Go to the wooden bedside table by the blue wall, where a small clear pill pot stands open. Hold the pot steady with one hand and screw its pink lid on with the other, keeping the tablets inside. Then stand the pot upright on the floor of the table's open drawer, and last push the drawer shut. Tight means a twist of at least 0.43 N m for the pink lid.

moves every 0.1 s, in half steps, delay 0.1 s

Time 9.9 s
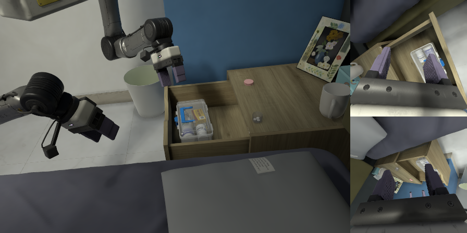C537 R442612389555582516421545542060e338593397 L484618456519585452428546553066e422610532

R547486535480472479500 L577524517492464517500
R546486533480474479500 L577524517490464517500
R544486532479474477500 L577524517490464517500
R544486534479474477500 L576526515492464517500
R545486536477474477500 L575526509492464515500
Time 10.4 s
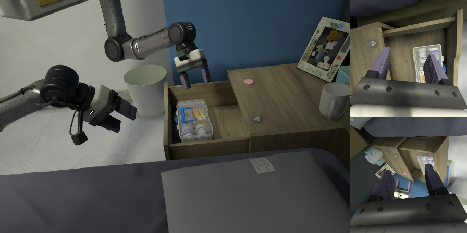C537 R454608398567572517426566513060e344596398 L504625460521585451409536523066e428609525

R546486533475476478500 L577524500492464515500
R544486532475478478500 L577524494490466517500
R544486534475478478500 L577524488490466517500e553484465
R544486534475478478500 L577524488490466517500
R544492534475478478500 L577524488492464515500
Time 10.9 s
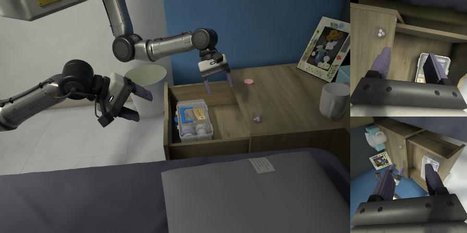C537 R466604408578561517442579479060e352598400 L526632459523584451403520488066e441605514

R544498534473480478500 L577524486490464515500
R544508532473482478500 L574524482490466515500
R542516532473482478500 L574522484490466515500
R541520530475484478500 L565520489492470515500
R536522528476486481500 L554516492493476512500
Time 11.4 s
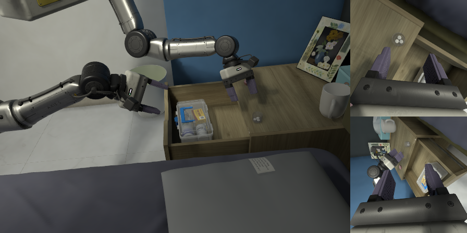C537 R478606416586549518464580452060e358600402 L545638455526583451409504458066e456598506

R527518522482490486500 L534510495496486507500
R516510512489494490500 L515506496499492502500
R505504505
hold
hold
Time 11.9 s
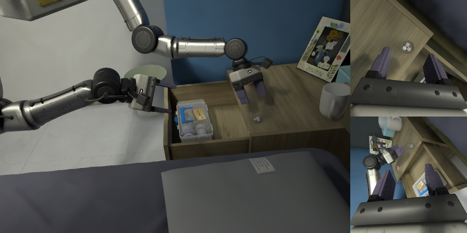C537 R482609419588544518473578444060e361601404 L550640454527583451413500451066e461595504

hold
hold
hold
R505504505495500497500 L503508497
R511508510490498494500 L506518492
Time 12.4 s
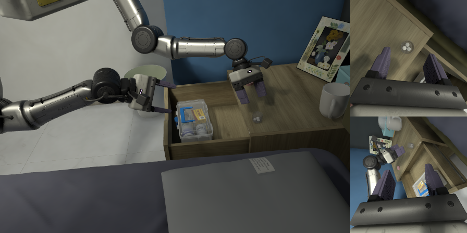C537 R482609419588544517473577443060e361601404 L550640454527583451413500451066e461595504

R522516521483496490500 L511530487
R532520527477494485500 L514540482
R537524531474494482500 L515544477
R537524529474494482500 L517542477
R527518522480496487500 L511534480
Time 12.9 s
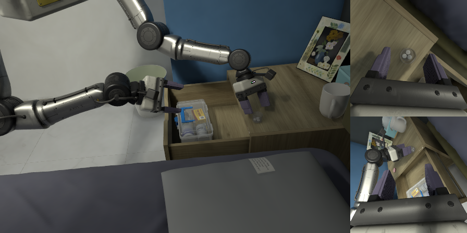C537 R489614425592536514484569429060e365603409 L553649450527583452413500451066e466592503

R516512514485498492500 L507522488
R506506507 L502512493
hold
hold
hold
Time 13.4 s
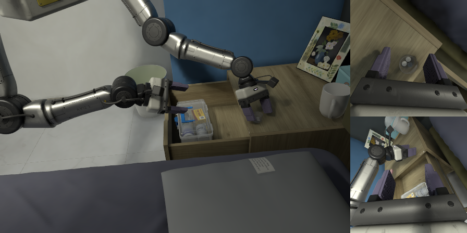C537 R492616428594532513488563423060e368604413 L554653447527583452413500451066e472589503

hold
hold
L500500500500500500460
L500500500500500500460
L500500500500500500460
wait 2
L500500500500500500460
L500500500500500500460
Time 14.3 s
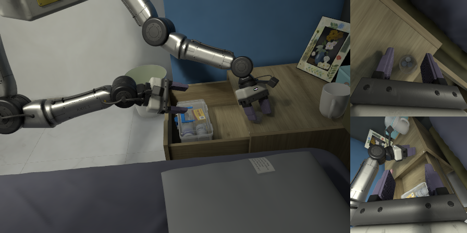C537 R492616428594532513488563423060e368604413 L554653447527583452413500451050e472589503

L500500500500500500460
hold
hold
hold
Re499504511
Re498508523
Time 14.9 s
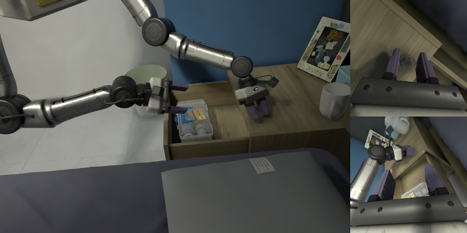C537 R492616428594532513488563423060e367605413 L554653447527583451413500451034e472589503

R503502503498498499500e501510527 L500494500
R508506508495498495500e505506519 L500484500
R516512514488498493500 L498470499
R527518522480498487500 L495452497500504500500
R537522529473498483500 L487440499502510499500
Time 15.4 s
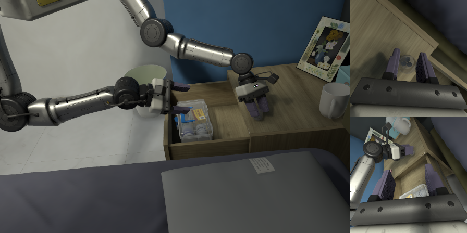C537 R494618430595530512492559420060e369606418 L554649447527583451413500451034e470589502

R541528537468496482500 L473434501502518499500e471518501
R544528540466496480500 L461434500502526501500
R543530538464498481500 L448440499502534501500
R543530538464500481500 L443446497501540502500
R543530538466502480500 L439456498501542502500
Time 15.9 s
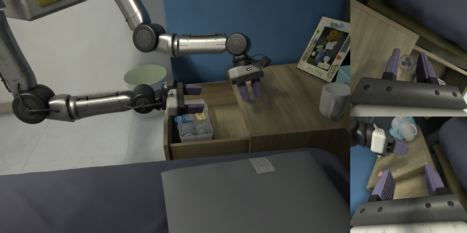C537 R505625439598516508502533406060e378608428 L545633447516584449404501471034e463593502

R543530538466502480500 L444468499498540501500
R541528537466502482500 L446480500498538501500
R535524530469502485500 L454490498496532501500
R527518524478502489500 L468496498496522501500
R518512514486502493500 L481498497498512501500
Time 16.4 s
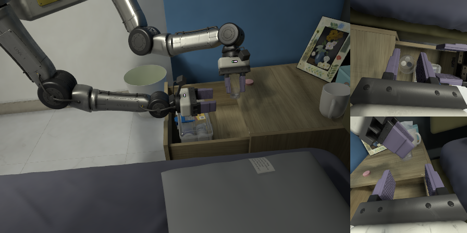C537 R516632448600502504504504400060e390606444 L531626447499583445400500502034e458597505

R508506506
L498500499500502500500
hold
hold
hold
Re500500492
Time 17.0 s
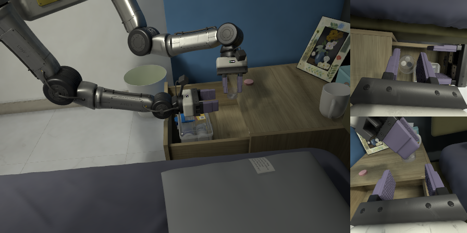C537 R517633449600500503503500400060e394605448 L530626447497583444400500506034e457597505

Re500500484
hold
Re501500481
hold
R506500500e507496481
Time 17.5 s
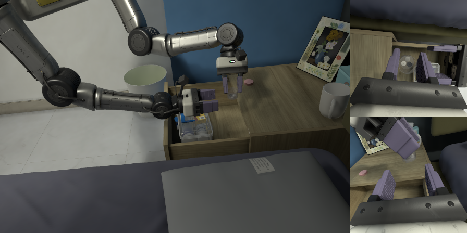C537 R517633449600500503503500400060e394605444 L530626447497583444400500506034e457597505

R513500501
R529500499
R543498499
R554498502
R558500501
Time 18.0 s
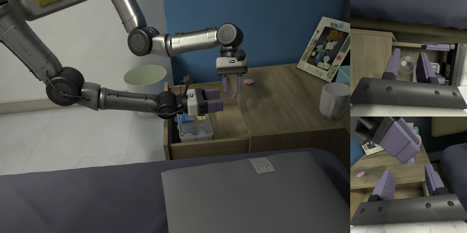C537 R524633449600500503503500400060e404601443 L530626447497583444400500506034e457597505

R550500501502498499500
R535498501
R520500499
hold
hold
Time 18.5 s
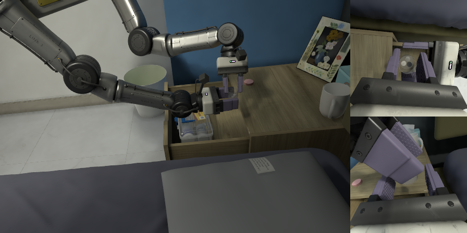C537 R534633449600499504504501400060e416593443 L530626446497583444400500506034e457597505

hold
R500500500498502501460
R500500500498500501460
R500500500500500500460
hold
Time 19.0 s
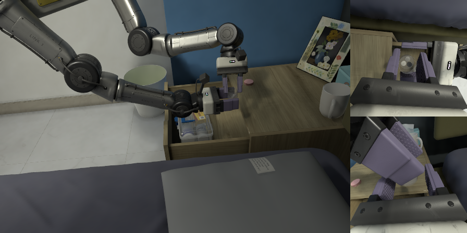C537 R533633450600500504504500400055e416594443 L530626447497583444400500506034e457597505

R500500500500500500460
R501500502500500500460
hold
hold
hold
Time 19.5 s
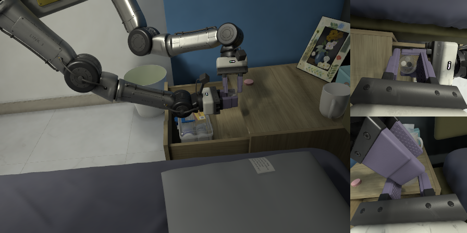C537 R533633450600500504504500400033e416593443 L530626447497583444400500506034e457597505

hold
L500500500500500500523
hold
hold
hold
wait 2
